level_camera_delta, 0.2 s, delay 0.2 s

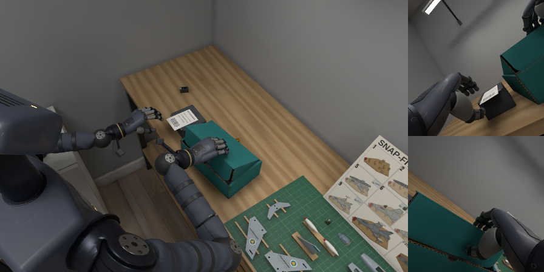R 31 871 653, 45 84 30, 70 -54 47, 51, tips 15 13 125, 21 79 125, 4 80 125, -13 80 121, -28 82 109. L -199 908 830, 67 61 43, -52 79 -33, 44, tips 15 -17 125, 21 -76 126, 4 -76 125, -12 -77 122, -27 -79 109. Base. Camera 1837, -1 76 64, 100 1 0

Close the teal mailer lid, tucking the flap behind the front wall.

R499505501500490500496t501503500i500500500m500498500r500499500l500500500 L508507503501500499501t500500500i500500500m500500500r500500500l500500499 B500500500
